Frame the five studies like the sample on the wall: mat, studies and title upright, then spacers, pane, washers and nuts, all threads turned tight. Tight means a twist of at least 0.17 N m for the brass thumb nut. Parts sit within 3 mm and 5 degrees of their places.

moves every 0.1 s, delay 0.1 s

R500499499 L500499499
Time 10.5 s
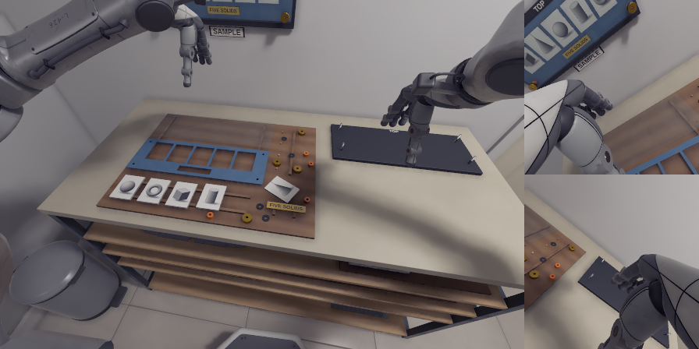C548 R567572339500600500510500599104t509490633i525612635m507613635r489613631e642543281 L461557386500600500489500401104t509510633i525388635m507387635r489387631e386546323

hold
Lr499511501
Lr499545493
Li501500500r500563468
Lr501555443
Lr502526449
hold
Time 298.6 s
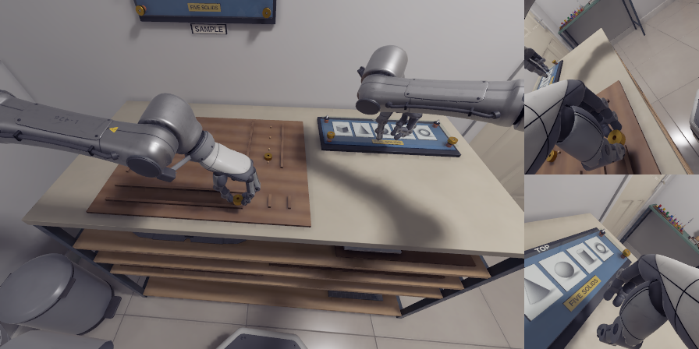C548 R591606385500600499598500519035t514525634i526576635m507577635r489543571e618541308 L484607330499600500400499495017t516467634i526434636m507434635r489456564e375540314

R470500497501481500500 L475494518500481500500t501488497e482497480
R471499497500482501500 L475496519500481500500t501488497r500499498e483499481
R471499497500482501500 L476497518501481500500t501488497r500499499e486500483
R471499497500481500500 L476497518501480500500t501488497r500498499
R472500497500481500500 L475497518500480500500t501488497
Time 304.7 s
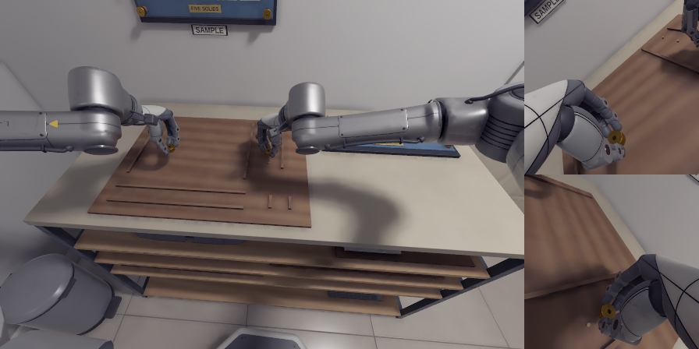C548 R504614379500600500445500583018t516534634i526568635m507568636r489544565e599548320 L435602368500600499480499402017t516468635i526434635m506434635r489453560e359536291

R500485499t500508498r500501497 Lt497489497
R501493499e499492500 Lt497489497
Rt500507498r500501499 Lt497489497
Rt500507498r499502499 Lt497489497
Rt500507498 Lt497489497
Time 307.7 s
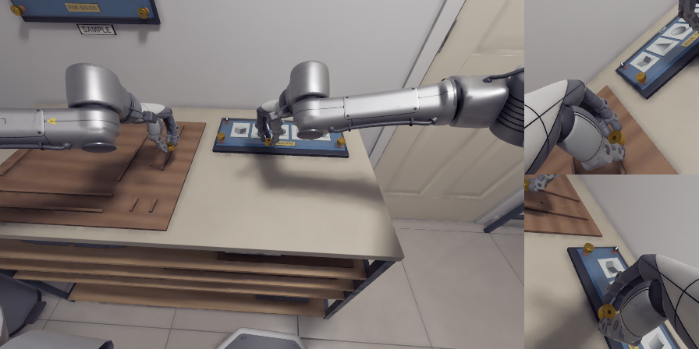C548 R504605379500600500445500583019t516533634i526568635m507568635r488547561e599541320 L435600368500600499480499402017t516468635i526434635m506434635r489453560e359535291

Rt499507499 Lt496489497
Rt499507499 Lt496489497
Rt500508498 Lt496489497i499507498
Rt500508498 Lt496489497
R503499500t500508498 L502499501500499500500t496489497
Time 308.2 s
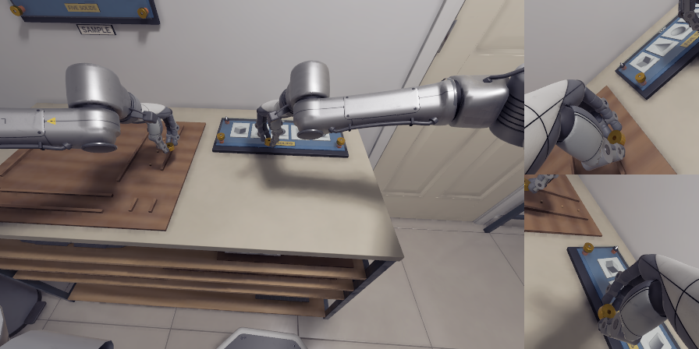C548 R504605379500600500445500583019t516533634i526568635m507568635r488547561e599541320 L435600368500600499480499402017t516468635i526434635m506434635r489453560e359535291

R508499503t500508497 L506499507500497500500t496489497i499506498
R516499509t500508497i499497499 L512500516500494500500t496489497
R529499516500501500500t500508497 L520502529500490500500t496489497
R539499522t499508498 L526503539501487501500t496489497
R544499526500501500500t499508498 L529503544501485501500t496489497
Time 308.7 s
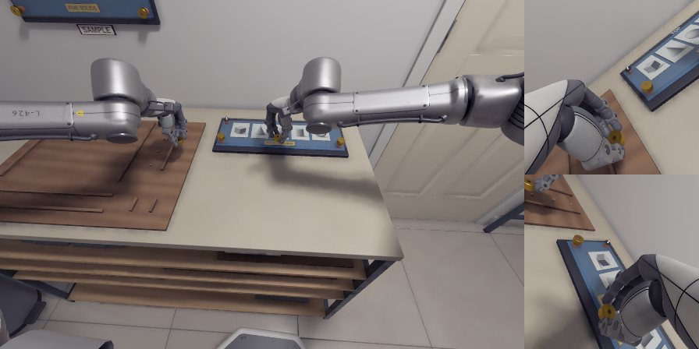C548 R513605384500600500445500584018t516533634i526568635m507568635r488547561e603540319 L441601377500600499491499400017t515468635i526435635m506434635r489453560e364539299

R545499527500501500500t500509498i500496499m500494498 L530502546501484500500t496489497e541515546
R544498526t500510498e511495493 L530502545501484500500t496489496e546511543
R545498526501501500500t500510498e508496495 L529502545501484501500t496488496
R545498526501502500500t500510498m499494498e506497496 L529503545501485501500t496488496
R545500525t500510497 L530504545502485500500t496488497i498507498
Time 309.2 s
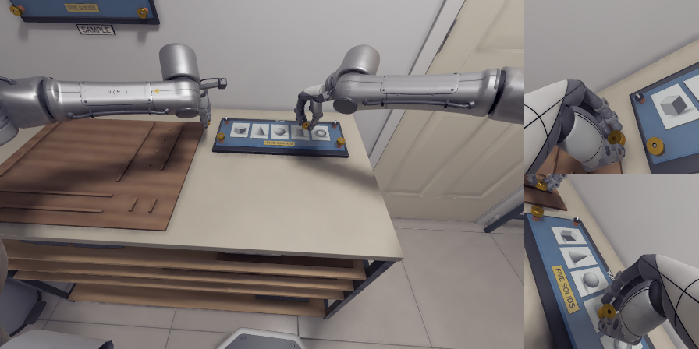C548 R536605399500600500447500584018t516534634i526567635m507568635r488547561e610538314 L456603402500600498520498402017t516468634i526435635m506434635r489453560e385546322

R544498526t500510497 L529504545502485500500t496488497
R544499526500501499500t500510497 L525505540502486501500t496488497
R542500525500502499500t499510497i499496499 L518506528502490501500t496487497
R537501522t499510497 L510506515501494501500t496487497
R525503514t499510497 L503502505501497500500t496487496
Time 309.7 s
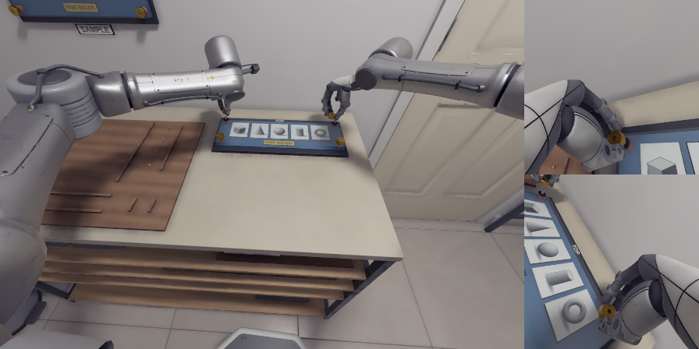C548 R559606413500600499449500586018t516534634i526568635m506568635r488547561e611539313 L468607422500600499541499409017t515468635i525435635m506434635r489453560e411551336

R513504507t499509497 Lt496488496
R505502502t499509498r500500499 L499499499t496488496
Rt499506498i499498499m500496498 Lt496488496
Rt499506498 Lt496488497
Rt499507498r500500501 Lt496488497
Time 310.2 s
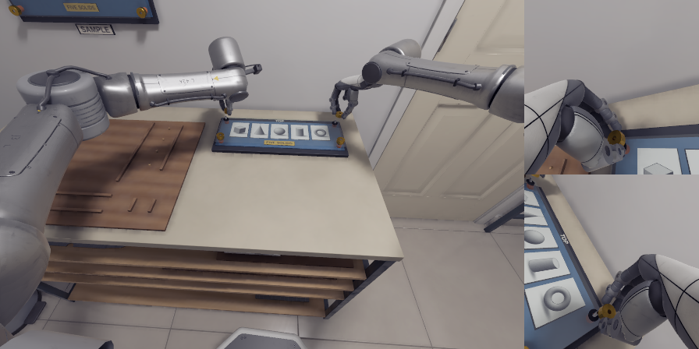C548 R565607416500600500449500586018t516533634i526568635m506568635r488547560e610542314 L469607423500600500543500410017t516468634i525435635m506434635r489453560e414552337

Rt499507499i500498500 Lt496488497
Rt499507499 Lt496487497
Rt499507499 Lt496487497
Rt499507498 Lt496487497
R499499498t499508498i499496500m500495499 L499499499t496487496
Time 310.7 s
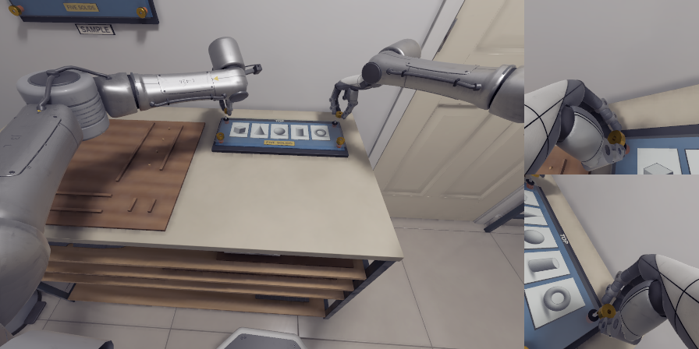C548 R565607416500600500449500586018t516533634i526568635m506568635r488547561e610542314 L469607423500600500543500410017t515468635i525435635m506434635r489453560e414552337

Rt499508497i499496499r500500499 L498499499t496488496
Rt499508498 Lt496488496
Rt499507498i499497499 Lt496488496
Rt499508498 Lt496488497
Rt499508498 Lt496488497
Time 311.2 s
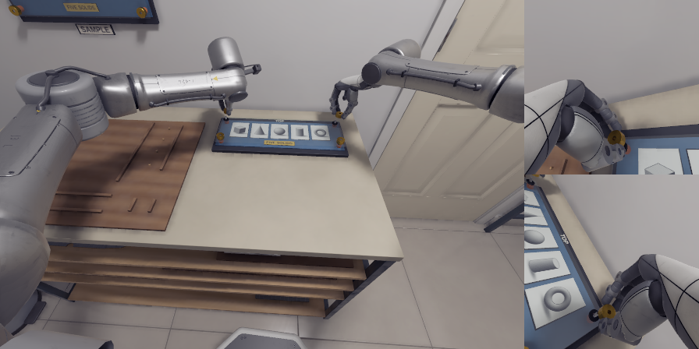C548 R565607416500600500449500586018t516533634i526567635m506568636r488547560e610542314 L468607423500600500543500410017t516468634i525435635m506434635r489453560e414552336

R498500498t499508498r500500501 L499500498t496488497
R496501498t499508498 L497501498t496487497
R495503498t499508498 L495502498t496487497
R495503498t498508498 L495503498t496487496
R496503498t498508498 L497504498t496487496
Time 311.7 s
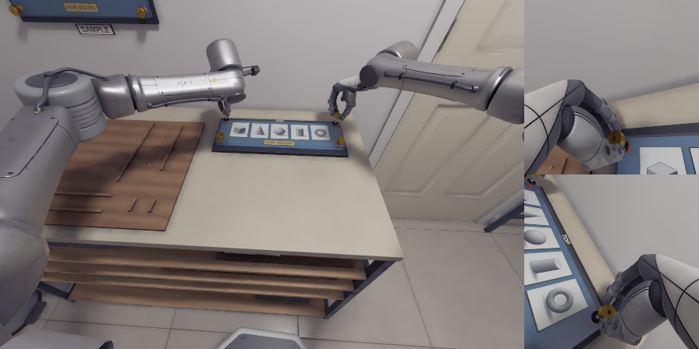C548 R563609416500600500449500586018t516533634i526568635m506568636r488547561e610542314 L467608423500600500543500410017t515468635i525435635m506434635r489453560e413553336

R498504499t498508498 L498504498t496488496
R500505499t498508498 L499504498t496488496
R500505499t498508498 L500505499t496488497e503500500
R500503498t498508498 Lt496488497e505502501
Rt498508498 Lt496488497
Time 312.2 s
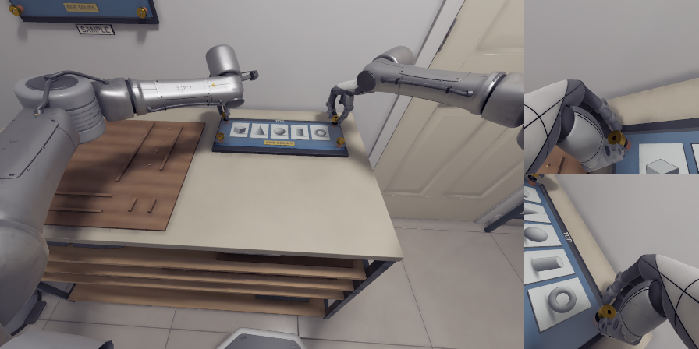C548 R563612416500600500449500586018t516533634i526568635m506568636r488547561e609544314 L466611422500600500542500409017t515468634i525435635m506434635r489453560e412554336

Rt498508498 Lt496487497
Rt498508498 Lt496487497
Rt498508498 L500499499t496487496
R499499499t498508498 L500500499t496488496
R499500499t498508498 L500501498t496488496
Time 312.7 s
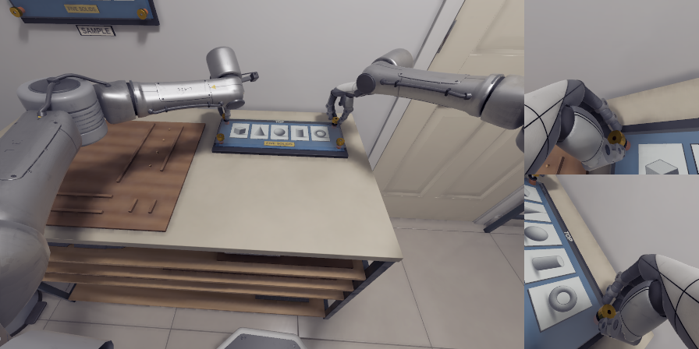C548 R563613416500600500449500586018t516533634i526568635m506568636r488547561e609545314 L466612422500600500543500409017t516468635i525435635m506434635r489453560e412555336

R500501498t498508498 L499501498t496488496
R500501498t498508498 L499501499t496488497
R500501498501508500500t498508498 L500501499500507500500t496488497
R499500498501518500500t498508498 L500500499500517500500t496488497
R499499498500530500500t498509498e499505501 L500499499500529499500t496487497m501504499e480497493
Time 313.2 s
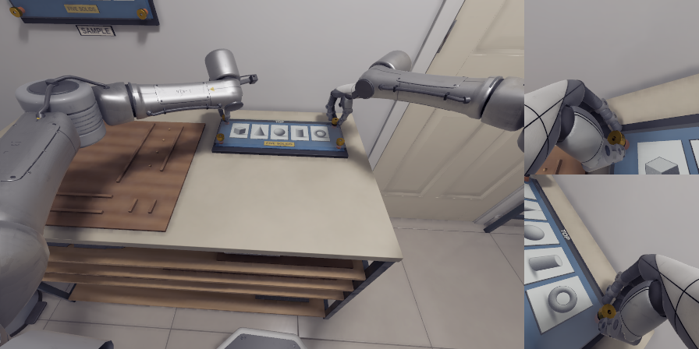C548 R563614416500600500456500590018t516533634i526567635m506568636r488547561e609545314 L466613422499600500536500407017t515468634i525435635m506435635r489453560e411556335

R499500498500540500500t498510498i500496499m500494498 L500499499500538499500t496487497
R499500499500546500500t498511497m500493497r500500499 L500499498500543499500t496487497
R499499499501549500500t497510497i499495498 L499499498500546499500t496487496e483493492
R499499499501550500500t497510497 L500499499500547499500t496488496
R500499499500548500500t497510497 L500499499500545499500t496489497
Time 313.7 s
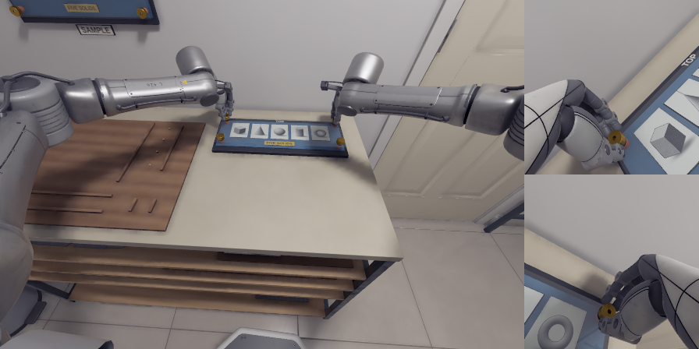C548 R563613416500600500531500595017t516534634i526568635m506568636r488547560e606547316 L466613422499600499464499407017t516468635i525435635m507434636r489453560e400553331

R500499499500546499500t497510497 L499499499500543499500t496488497
R500499498500546499500t497510497 L500499499500543499500t496487497
R500499498500545499500t498508498i499497499m500495498 L500499499500542499500t497490497i500505498m499503498
R500499498499539499500t499503500i500499500m500498500e443508516 L500499499500536499500t499497499i500502499m500501499
R500499498499529499500t500499500i500501500m500501500 L501499498499528500500t500500499i499500500m500499500
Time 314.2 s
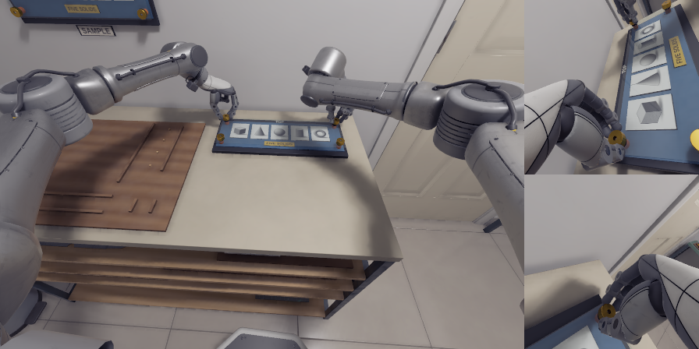C548 R563614416499600501591500542018t516534634i526568635m506567635r488547560e585551325 L466613423500600501409500459017t515468635i526435635m507434635r489453560e406554334

R500499498499516499500 L501498498499516500500t500501500i499499500
Rt500499500i500501500m500501500 Lt500501500m500498500
Rt500499500i500501500m500501500 Li500499500m500498500
Rt500497500i500503500m500503500 L501499497t500502500i500497500m500496500
Rt499495500i500505500m500504500r500499503 Lt499505500i500493500m500493501r500502503
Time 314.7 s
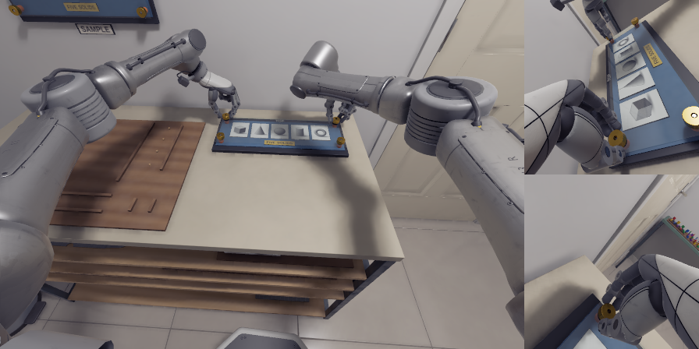C548 R563613416500600500597500523022t515532635i526570635m506570636r488547560e573552327 L467612422500600500402500478022t515470634i525432636m507432635r489453560e415555337

Rr501497506 Lt499504500m500494500r500503507
R501499497r501497507 L501499497t500501500i500496500r500503507
R502499497i499500500r500498507 Lr500501507
Rm500500499r500500505 L501498497t500498500
Rr500500504 Li500501500m499500500r500500503
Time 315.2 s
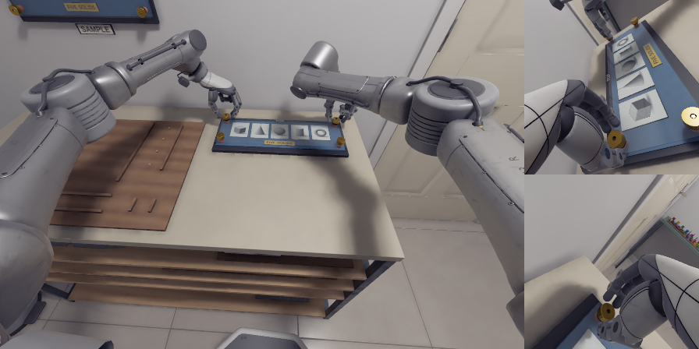C548 R563613416501600500597500523030t515527635i526574635m506573636r489543568e574552327 L467613422500600500402500478031t515473634i525426636m507426635r489456569e415555337

L501499498
hold
R501499498501495500500 L501499498500494500500
R501499498501486500500 L500499498500484500500e485498496
R501499497500476500500 L499498498500474501500
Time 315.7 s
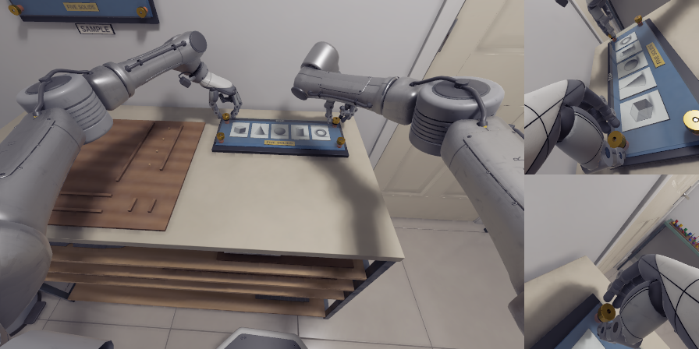C548 R563613416501600500596499528030t515527635i525574635m506573635r489543571e575551327 L467613422500600499404500472030t515472634i525427636m506426635r489456571e414555336

R501499497500468500500 L500498498501465501500
R501500498500463501500 L501499497501460500500
R501500499500462501500e537494486 L501500497501458499500
R501499499500461501500 L502499498501458499500e492506495
R501499498500459501500 L501499498501456500500
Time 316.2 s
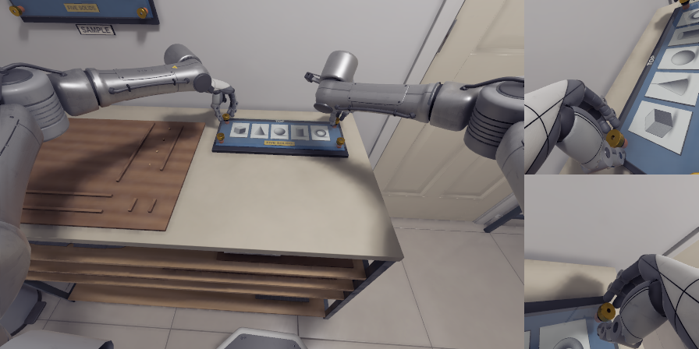C548 R563613416501600500562499578030t515527635i525574635m506573635r489543571e595549322 L467613422500600499443499418030t515472634i525427636m506426635r489456571e400549331

R501500498500456501500 L501500499501453501500
R502500499500454501500 L502499499501450501500
R502499499500453501500 L502499499501449501500
R502499499500455501500 L501499499500452501500e539506514
R501499500500459501500 L500499500500455501500
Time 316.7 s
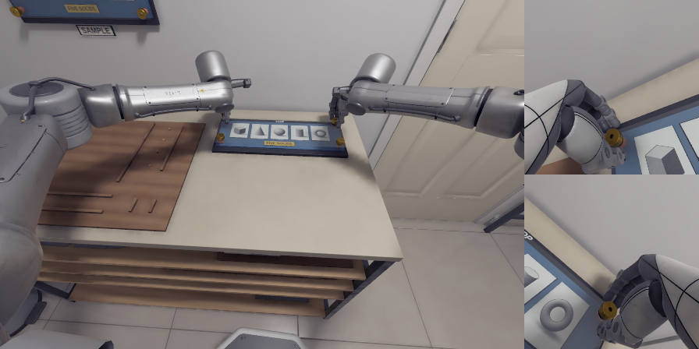C548 R563614415501600499485501599030t515527635i525574635m506573635r489543571e610547314 L467614422501600500527500404030t515472634i525427636m506426635r489456571e406556334

R501498500500461501500t501504499i500498500m500498500 L500499499500457501500t501496500i500503500m500502500
R500497500500461501500t501506499i500496500m500496500 L500499499500457501500t501494500i500505500m500505500
R499498500500461501500t501506500e474524514 L500499499499457502500i500505500
R499499499500466501500i500501500m500496500 L500499498499463502500t501495500i500505500m500505500
R499500498500476501500t500503500m500496500 L500499497499474501500t500499500i500501500m501500500
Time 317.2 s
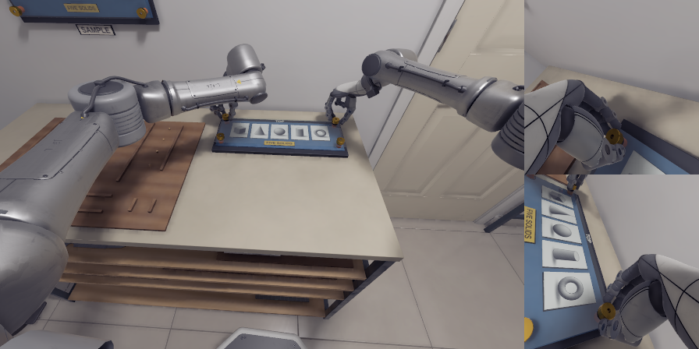C548 R563614416500600500424500565021t516533634i525570635m506570635r489543571e606551316 L467613422501600501587500451021t516467635i525431636m506429636r489456571e429558339

R499499498500497500500t500502499i500499500m500499500 L500499496499496501500t500494498i500503499m500503499
R499498497500517499500t500508498i500494499m500498499r500500498 L500499496500517501500t501489496i499506498m500506497r500500497e483497499
R499498497500531499500t501510497i500493499m500498499r500500497 L499499497500531500500t501487496i499507498m499508497
R499498497500537500500t501510497m500495498r500500497 L499498497499537500500t501487496i499508497r500500497
R498499498501540500500t500511496i499494498m500493497r500500497 L498498498499540500500t501487496m500508497r500500497
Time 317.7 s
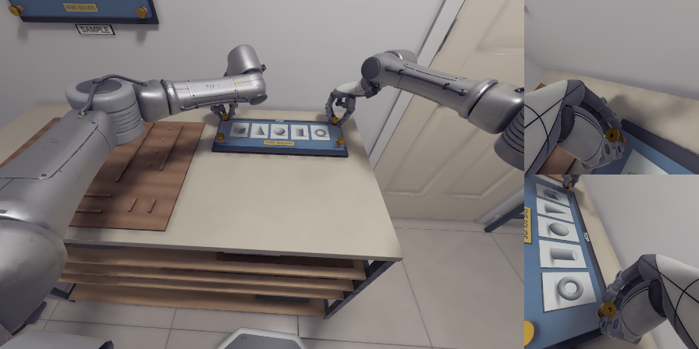C548 R563614416500600499436501577018t516536634i526570635m506569635r489543569e607551315 L467613422500600501578501438017t516464634i526432636m506429635r489456568e428557339

R498499498501542500500t500511497i499493498r500500497 L498499498500542500500t501487496r500500497
R498498498501543500500t500512496i498492498m500492497r500500497e498525500 L498498498500544499500t501487496m500508497r500500497e461495489
R498498499501547500500t500512496r500500497 L498498499500548499500t501487496r500499497
R499499499501552500500t500512496r500501497 L499498499500552499500t501486496r500499497
R498498499501553499500t500512496i499492498r500501497 L498498499500554499500t501486496i499506499r500499497e475492489
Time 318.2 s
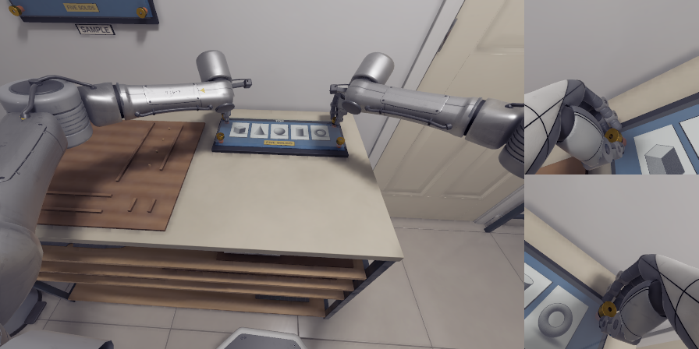C548 R563614416499600499511501599017t516536633i525570635m507568635r489544565e609554314 L467613421499600500508500400016t516464634i526434635m506430635r489456564e406555334

R499498500501553499500t500512496r500501497 L498498499500553499500t501486496
R499498500501550499500t500512496r500501498 L498498500500550499500t500486496r500499498e498486499
R500498499500545499500t501513496i499493498 L499498501500545499500t500486495
R500498499500542499500t500509498i499496499m500496499e446499518 L500498501500541499500t500490497i499504499m500505498
R500498499500536498500t500503500i500499500m500499500 L500498501500536499500t500497499i500501500m500501500r500500501
